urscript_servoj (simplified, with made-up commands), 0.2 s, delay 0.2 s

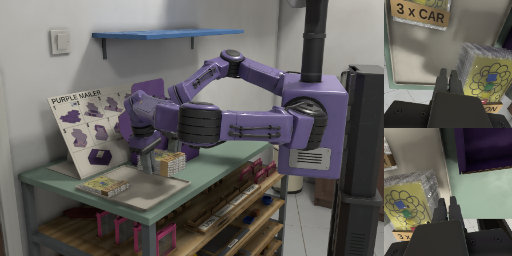R joints 110 20 70 99 -52 -76 114, 473 22 80, 7 17 -98, -32 -93 -19, 9. L joints 101 43 78 96 -45 -96 60, 516 144 80, -6 -17 -98, -32 -93 18, 8. Torso joints 657. Base. Camera 116 1263 536, 22 -94 -27, -97 -23 0
right: servoj([1.9230, 0.3481, 1.2281, 1.7241, -0.9127, -1.3308, 1.9905])
right: rq_move(230)
left: servoj([1.7600, 0.7457, 1.3673, 1.6692, -0.7829, -1.6676, 1.0511])
left: rq_move(234)
set_torso([0.657])
set_base([0.000, 0.000, 0.0000])

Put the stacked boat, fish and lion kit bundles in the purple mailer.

right: servoj([1.9608, 0.5813, 1.2400, 1.7964, -0.8520, -1.4258, 1.8697])
right: rq_move(227)
left: servoj([1.7904, 0.4927, 1.3895, 1.4896, -0.7088, -1.6834, 1.1274])
left: rq_move(229)
set_base([0.000, 0.000, -0.0003])
